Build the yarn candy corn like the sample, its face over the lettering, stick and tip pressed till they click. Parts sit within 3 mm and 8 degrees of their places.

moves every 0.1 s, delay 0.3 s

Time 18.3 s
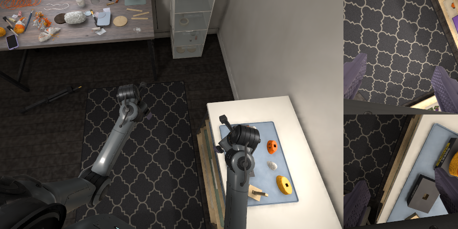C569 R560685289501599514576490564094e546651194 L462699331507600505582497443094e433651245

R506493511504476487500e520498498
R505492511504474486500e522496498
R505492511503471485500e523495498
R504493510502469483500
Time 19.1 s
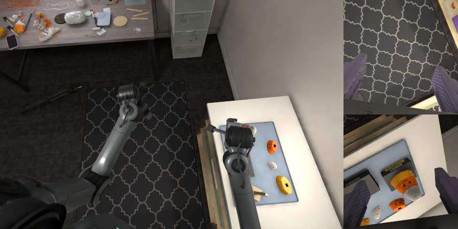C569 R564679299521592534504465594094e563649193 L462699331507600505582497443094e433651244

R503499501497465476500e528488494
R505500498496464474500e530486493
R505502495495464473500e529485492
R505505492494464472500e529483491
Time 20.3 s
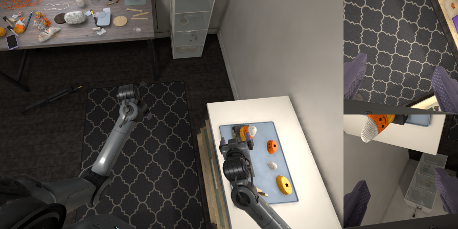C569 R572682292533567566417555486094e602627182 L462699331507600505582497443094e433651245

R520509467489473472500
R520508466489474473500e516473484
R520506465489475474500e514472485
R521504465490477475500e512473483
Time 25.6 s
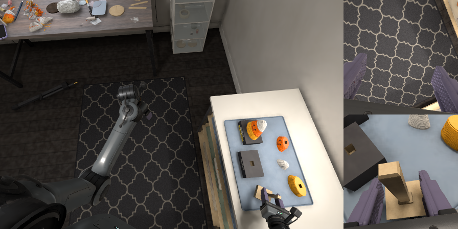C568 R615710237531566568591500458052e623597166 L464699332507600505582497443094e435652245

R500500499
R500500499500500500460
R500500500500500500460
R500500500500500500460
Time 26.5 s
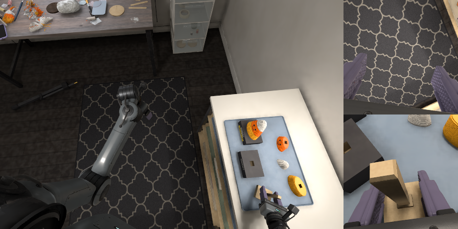C568 R616713238531566568591500458042e622600168 L464699332507600505582497443094e435652245

hold
hold
R500488500
R500475501500501500500
R500469504500504500500
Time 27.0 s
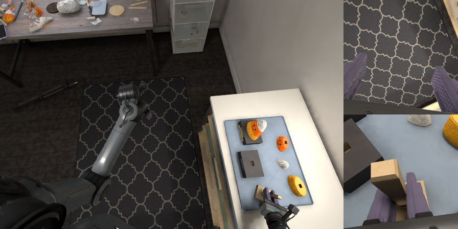C568 R616713238531566568591500458019e622600168 L464699332507600505582497443094e435652245

R499470509500508500500
R498481515500513500500
R497493518501516500500
R495498520501518499500
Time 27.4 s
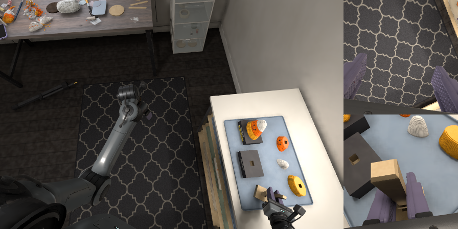C568 R616702239534566566589500454019e623594165 L464699331507600505582497443094e435652245

R495499519500518499500e496522527
R496500519499518500500
R497500519499518500500
R496500518500519500500
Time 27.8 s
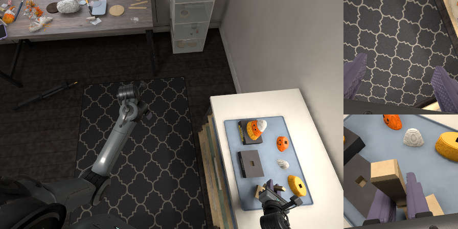C568 R614698247550566556575500434019e623598169 L463699332507600505582497443094e435652245

R495500518500518500500
R495500519500518500500
R495499519500518500500
R495499519499518500500
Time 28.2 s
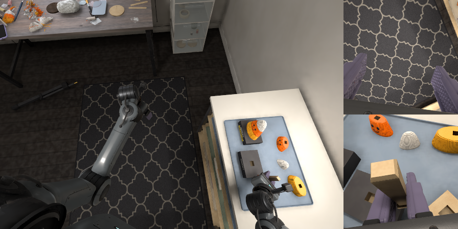C568 R612698256563566540554500416019e620607181 L463700332507600505582497443094e435652244

R495500518499518500500
R495501517500517500500
R495503514500515499500
R497508509500509499500
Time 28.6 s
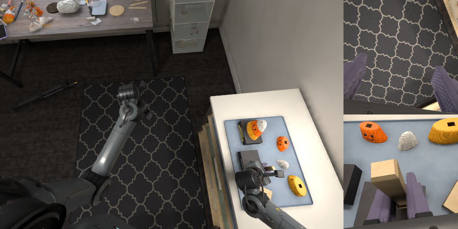C568 R610698264572566521528499404019e614617191 L464700332507600505582497443094e435652244

R499511504500504500500
R500508500
hold
hold
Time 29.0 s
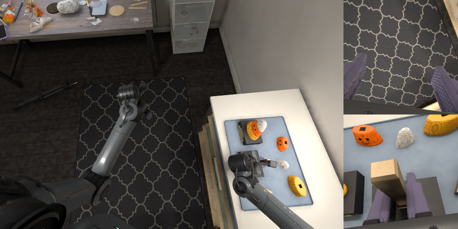C568 R608701269575566507510499401019e606624199 L464699332507600505582497443094e435652244

R500500500
hold
R500504500501500500500
R500507501
R500507501
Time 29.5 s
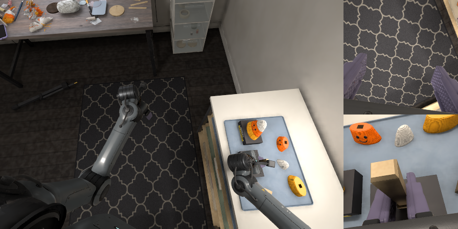C568 R608702269575566507510499400019e605626199 L464700332507600505582497443094e435652244

R501506500
R500506500
R500506500
hold
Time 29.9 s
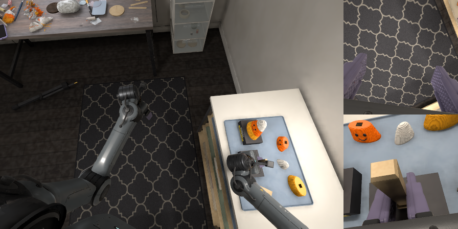C568 R608704270575566507510500400019e604627199 L463699332507600505582497443094e435652244

hold
R500500500
hold
R500501500
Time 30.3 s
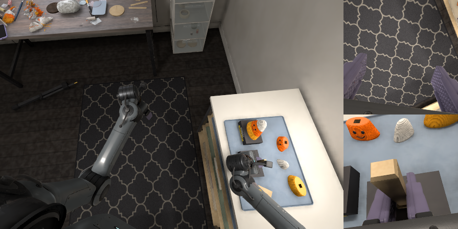C568 R609707269575566507510500400019e602628199 L464700332507600505582497443094e435652244

R500504500
R500508500
R500510500
R500508501
R500508501
R500508500
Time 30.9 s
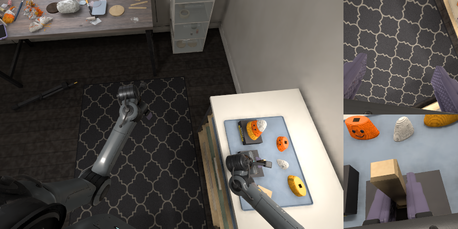C568 R609708269575566507509500400019e601629199 L464700332507600505582497443094e435652244

R500506500
hold
R500506500500500500500
hold
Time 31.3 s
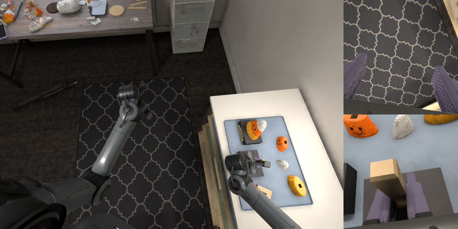C568 R609710270575566507509500400019e600630199 L464700332507600505582497443094e435652244

hold
R500503500
R500500500
R500499500
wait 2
R500499500500500500520
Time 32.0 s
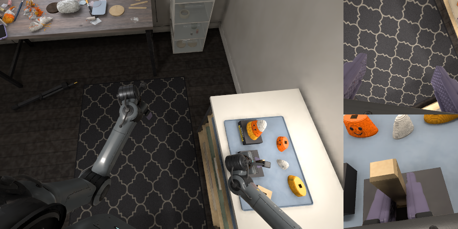C568 R609710269575566507509500400019e600630199 L464700332507600505582497443094e435652245

hold
hold
hold
R500500500
hold
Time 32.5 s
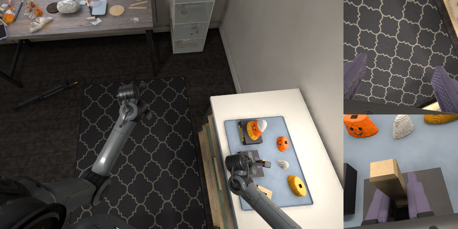C568 R609710269575566507509500400029e600630199 L463699332507600505582497443094e435652245

R494495500
R484486499
R479478499500499500500
R479472499500496500500
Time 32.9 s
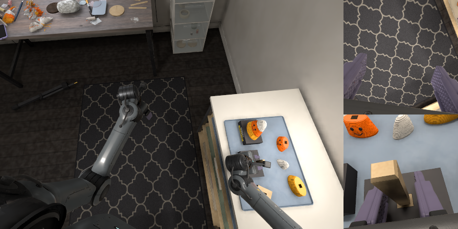C568 R608709269575566507509500400039e600630199 L464700332507600505582497443094e435652244

R490472500500492500500e519477508
R510476502500487500500e521478492
R523480504500483500500
R527483505500481500500
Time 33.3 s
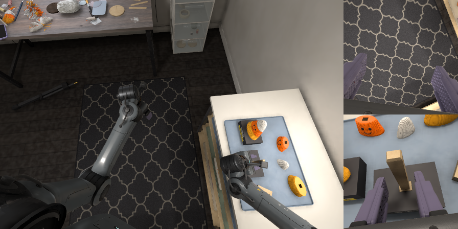C568 R600699269574566511514500401039e606624204 L464699332507600505582497443094e435652244

R526486505500481500500
R526488502500481499500
R526491499501481499540
R525495497501481499500
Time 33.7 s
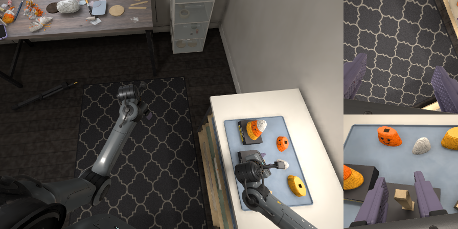C568 R609690271569566529539500408039e614615194 L464699332507600505582497443094e435652244

R524500494501481500500
R523503492501481500500
R522506489500482500500
R521509487500482500500
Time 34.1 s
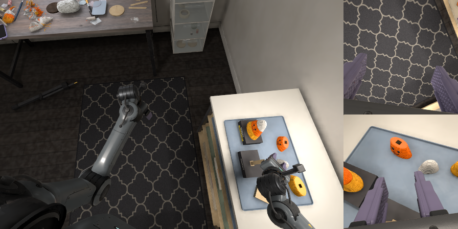C568 R620687271559565548564500423048e618610174 L464699332507600505582497443094e435652245

R521511486501481500500
R521513485501481500500
R520514484501481500500
R519514483500482500500
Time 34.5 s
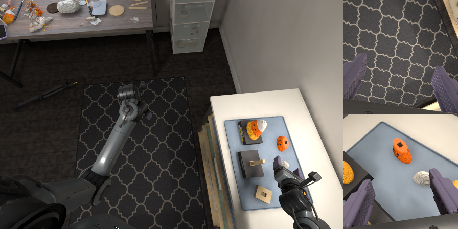C568 R630690266543564563583500444079e622598164 L464699332507600505582497443094e435652244

R519514482500482500500
R520514483501481500500
R520514483501481500500
R519514482501482500500
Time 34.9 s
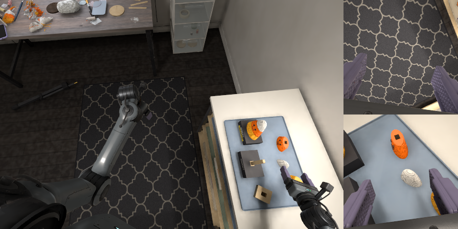C568 R639696258524564573595500469079e623593160 L464699332507600505582497443094e435652244

R519515482500482501500
R519515482500481501500
R517512484501483500500
R513510487500487500500
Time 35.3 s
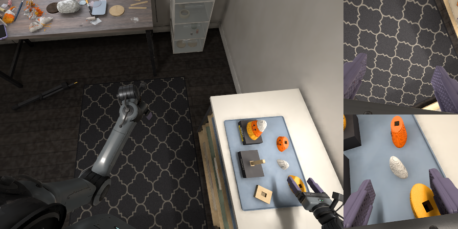C568 R648703250502563578600500497079e622594161 L464699332507600505582497443094e435652244

R508507491500492500500
hold
hold
hold
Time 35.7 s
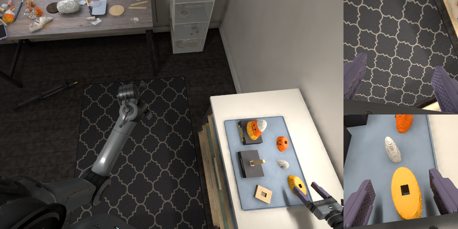C568 R655708243484563576598500520079e621601166 L464699332507600505582497443094e435652244

hold
R499509505
R498519509
R496523511
R498522510499500500500
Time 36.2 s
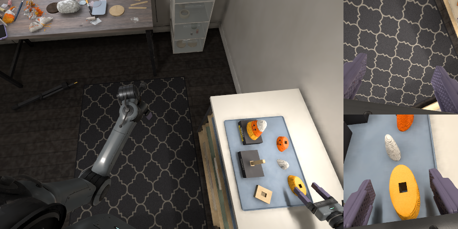C568 R655708243483563576598500521079e621602167 L464699332507600505582497443094e435652244

R499520508
R499516507
R499509503500500499500
hold
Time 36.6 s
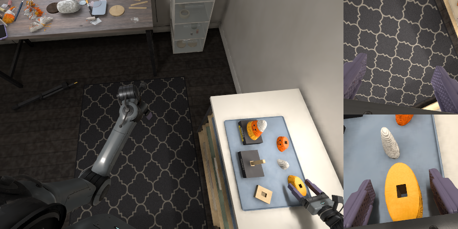C568 R655717247483563576598500521079e617612175 L463699332507600505582497443094e435652244

hold
R500500500500500500460
R499500500500500500460
R500500500500500500460
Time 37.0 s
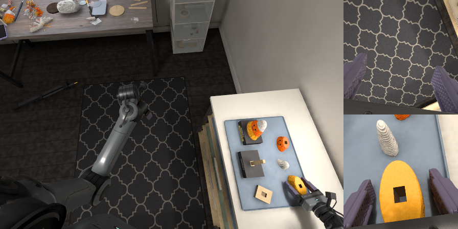C568 R654721249483563576598500522079e614616179 L464699332507600505582497443094e435652244

R501500500500500500460
R500500500500500500460
R499500500500500500490
R500500500500500500490
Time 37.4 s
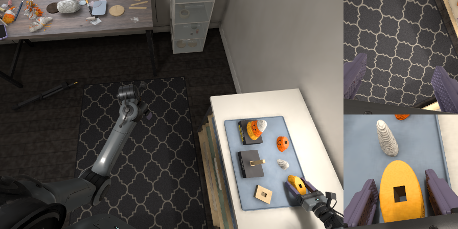C568 R654721249483563576598500522062e615616179 L464699332507600505582497443094e435652244

R500500500500500500490
hold
hold
hold
hold
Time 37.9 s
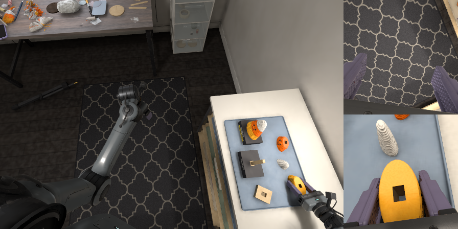C568 R654721249483563576598500522052e615616179 L464699332507600505582497443094e435652244

R500487501
R497473502
R490463503500501500500
R479460507500503501500
R471460511500503501500
R468460513500503500500
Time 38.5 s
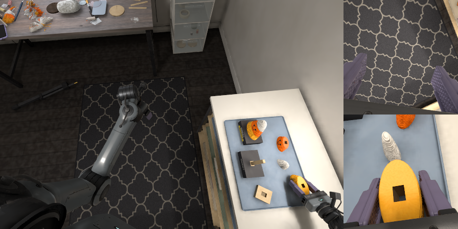C568 R653714249484563576598499521052e618610174 L464700332507600505582497443094e435652244

R467460514500504500500
R466461513501504501500
R467462513501503501500
R470464512500503500500
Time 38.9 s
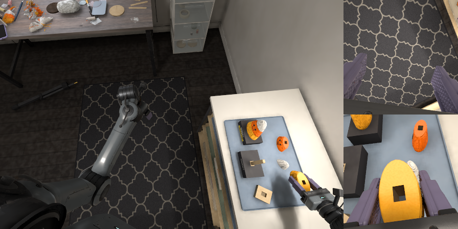C568 R641696254489564576599499515052e624591162 L464699332507600505582497443094e435652244

R476472510500503500500
R484482506
R492491503
R498497501500500500500
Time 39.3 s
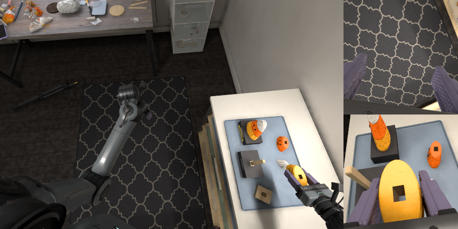C568 R627680259493564577600499509052e624580156 L464699332507600505582497443094e435652245

R500500500
hold
R498500501
R490500507
R481500514
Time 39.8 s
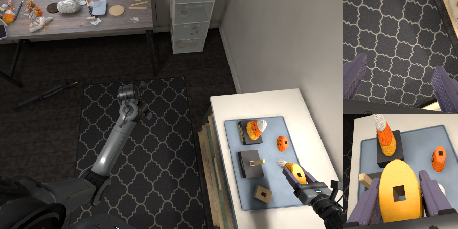C568 R624676260494564577600500508052e624577154 L464699332507600505582497443094e435652245

R473501519
R469501521501501500500
R469500521
R471500519500500501500
